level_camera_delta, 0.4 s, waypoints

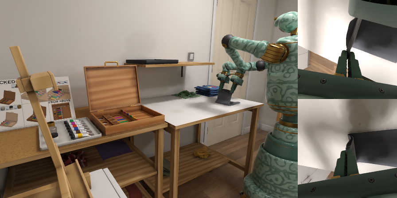R 613 279 1537, -31 91 -26, 78 41 47, 3. L 670 280 1445, -39 91 -16, 77 42 48, 5. Base. Camera 397, 0 23 97, 100 0 0

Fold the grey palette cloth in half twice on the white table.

R518522510499500501497 L518524511500500501499 B500500500
